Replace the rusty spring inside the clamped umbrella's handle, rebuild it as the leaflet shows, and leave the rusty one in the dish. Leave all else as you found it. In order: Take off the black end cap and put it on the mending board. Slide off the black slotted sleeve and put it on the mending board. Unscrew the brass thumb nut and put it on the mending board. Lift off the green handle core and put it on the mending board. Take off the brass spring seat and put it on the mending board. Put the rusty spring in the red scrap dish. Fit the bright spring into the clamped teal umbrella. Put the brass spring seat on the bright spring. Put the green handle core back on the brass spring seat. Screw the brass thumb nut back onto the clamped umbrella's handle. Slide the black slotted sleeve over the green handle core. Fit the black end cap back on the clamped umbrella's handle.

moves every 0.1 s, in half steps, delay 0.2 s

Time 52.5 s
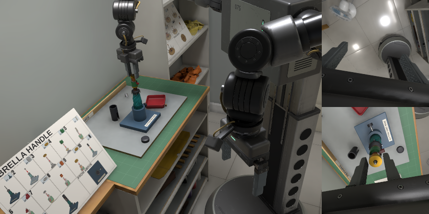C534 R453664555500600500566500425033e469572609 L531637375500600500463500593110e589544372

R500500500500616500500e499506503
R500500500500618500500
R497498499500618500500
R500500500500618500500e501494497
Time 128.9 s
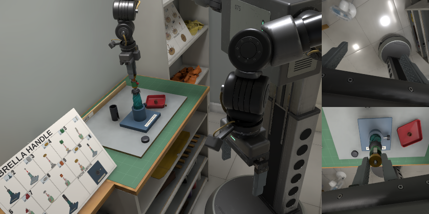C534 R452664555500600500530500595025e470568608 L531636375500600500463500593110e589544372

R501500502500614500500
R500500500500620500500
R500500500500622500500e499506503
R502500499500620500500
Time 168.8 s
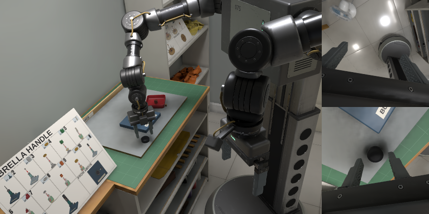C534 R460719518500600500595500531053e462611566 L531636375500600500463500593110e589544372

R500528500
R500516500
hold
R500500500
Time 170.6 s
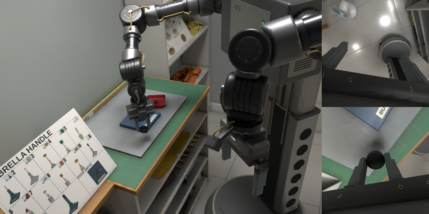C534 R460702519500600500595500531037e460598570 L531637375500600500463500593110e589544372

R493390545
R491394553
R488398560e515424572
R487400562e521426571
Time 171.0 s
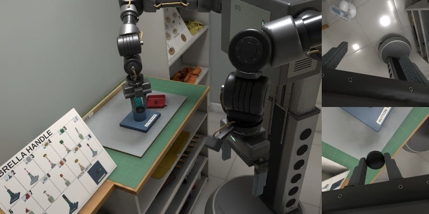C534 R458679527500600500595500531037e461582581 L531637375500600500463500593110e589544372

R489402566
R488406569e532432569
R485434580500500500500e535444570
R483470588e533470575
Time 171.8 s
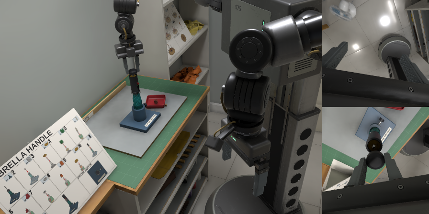C534 R453657555500600499595500531037e471566609 L531636375500600500463500593110e589544372

hold
hold
hold
R500504500
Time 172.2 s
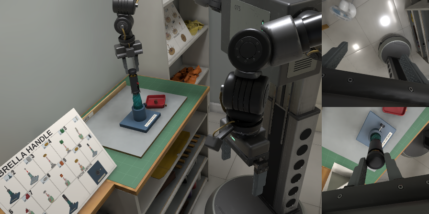C534 R452658556500600500595500531037e471566610 L531637375500600500463500593110e589544372

R498508501
R500512500
R500514500
R502514499
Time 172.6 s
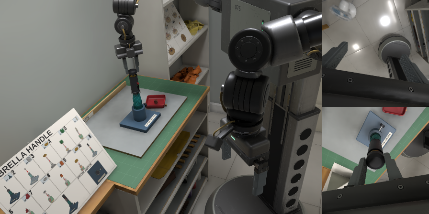C534 R452658556500600500595500531037e471567610 L530636375500600500463500593110e589544372

R500510500
hold
hold
hold
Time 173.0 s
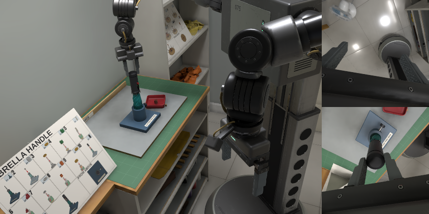C534 R452661556500600500595500531037e470568609 L531636375500600500463500593110e589544372

hold
R500502500500500500510
R500502500500500500508
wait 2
R500490500
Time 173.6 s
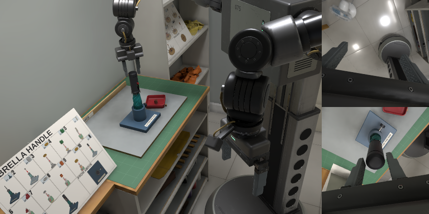C534 R452661556500600500595500531045e470568609 L531637375500600500463500593110e589544372

R502474499
R502470499500500500470
hold
R501494502
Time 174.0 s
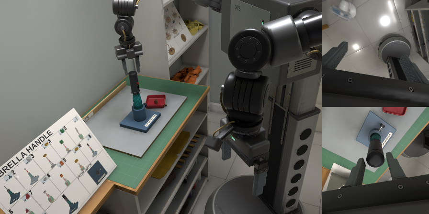C534 R452657555500600500595500531031e471566610 L530636375500600500463500593110e589544372

hold
R498504501
R500512500
R500516500
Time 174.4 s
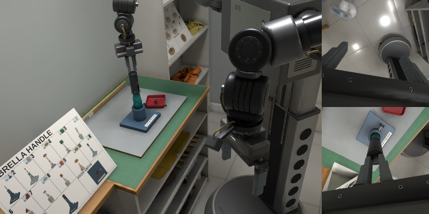C534 R452657556500600500595500531015e471566610 L530636375500600500463500593110e589544372

R500518500
R500524500
R500530500
R500534500
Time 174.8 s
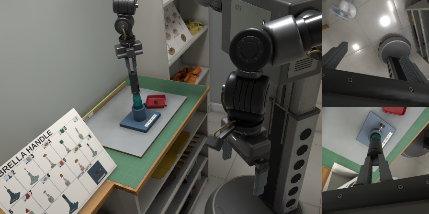C534 R452658556499600500595501530015e470567610 L531636375500600500463500593110e589544372

hold
R500526500
R500514500
R500504500
R500494500
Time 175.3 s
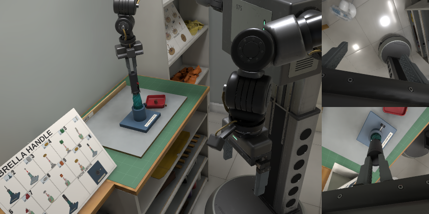C534 R452658556499600500595501530015e470567609 L531637375500600500463500593110e589544372

R500490500500500500530
R502490499
hold
hold
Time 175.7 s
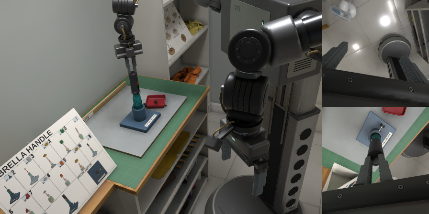C534 R452657556500600500595500530026e471566610 L530636375500600500463500593110e589544372

hold
hold
R500510500
R500524500
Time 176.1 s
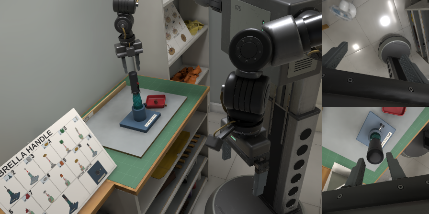C534 R452657555500600500595500530045e471566609 L531636375500600500463500593110e589544372

R501528502500500500480e495510496
R499518503
hold
hold
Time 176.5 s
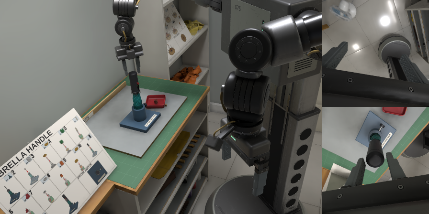C534 R452660556500600500595500530037e470568609 L531636375500600500463500593110e589544372

hold
hold
R500500500
R500494500
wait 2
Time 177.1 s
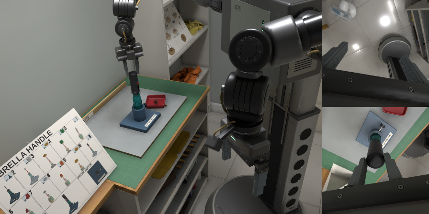C534 R452660556500600500595500530037e470568609 L530637375500600500463500593110e589544372

hold
R500494500500500500517
hold
hold
hold
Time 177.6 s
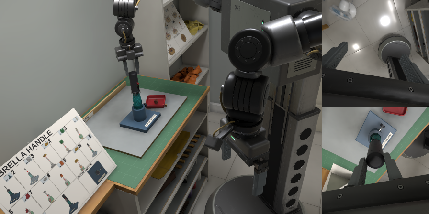C534 R452660555500600500595500531044e470568609 L530636375500600500463500593110e589544372

hold
hold
R501498502
R501478502
R504456500
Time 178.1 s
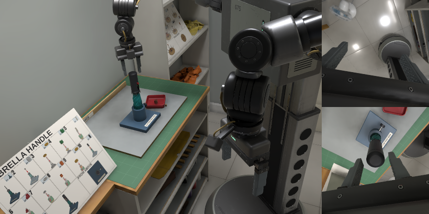C534 R452660555500600500595500531054e470567609 L531636375500600500463500593110e589544372

R516434496
R532426491
R557434484e520452503
R578452479e521442493
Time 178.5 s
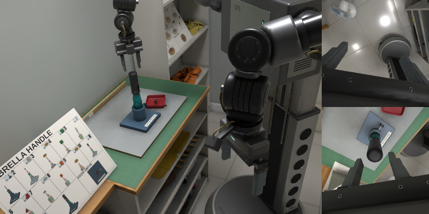C534 R455648555500600500595500530054e473561610 L530636375500600500463500593110e589544372

R587466479e519448489
R582472479e514460488
R564482483e507476492
R542488490
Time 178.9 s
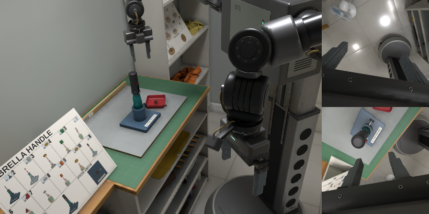C534 R469641551499600500595501531054e477551609 L531637375500600500463500593110e589544372

R520496495
hold
hold
hold
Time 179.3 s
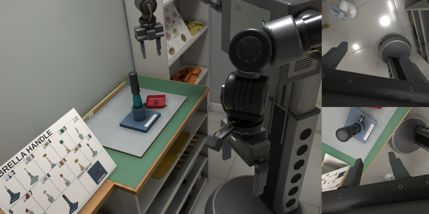C534 R477638550500600500595500530054e477549608 L531636375500600500463500593110e589544372

hold
hold
hold
hold
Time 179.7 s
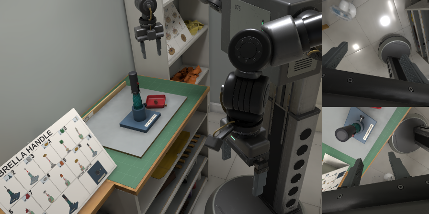C534 R477638549500600500595500530054e477549608 L531636375500600500463500593110e589544372

hold
hold
hold
hold
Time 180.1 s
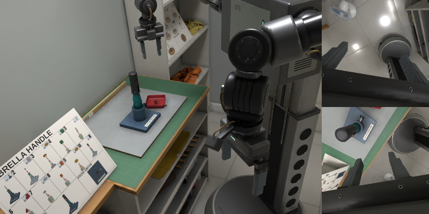C534 R477639550500600500595500530054e477549608 L530636375500600500463500593110e589544372

done
